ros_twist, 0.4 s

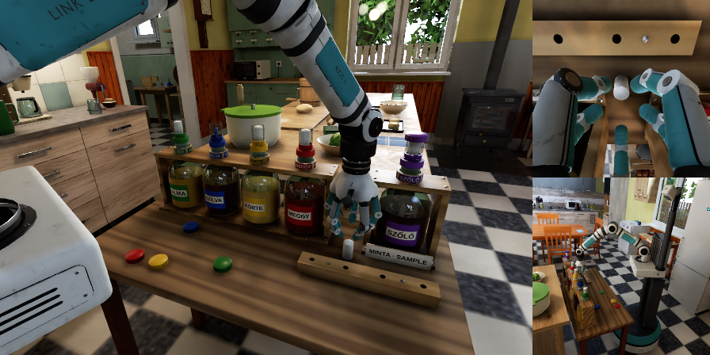R 669 -119 99, -1 0 -100, 55 83 0, 55, tips 0 -31 147, 29 -10 146, 18 25 146, -26 36 147, -30 -10 146. Base. Camera 117 -390 491, 65 65 -40, 69 -72 -3

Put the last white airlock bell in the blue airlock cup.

twist: {linear: {x: 0.037, y: 0.015, z: 0.003}, angular: {x: 0.00, y: -0.01, z: 0.00}}
gripper: {position: 0.044}
thumb: {thumb_x: 0.000, thumb_y: 0.006, thumb_z: -0.004}
index: {index_x: -0.008, index_y: 0.003, index_z: -0.003}
middle: {middle_x: -0.005, middle_y: -0.006, middle_z: -0.002}
ring: {ring_x: 0.008, ring_y: -0.012, ring_z: -0.002}
little: {little_x: 0.007, little_y: 0.003, little_z: -0.003}
cmd_vel: {linear: {x: 0.000, y: 0.000}, angular: {z: 0.000}}
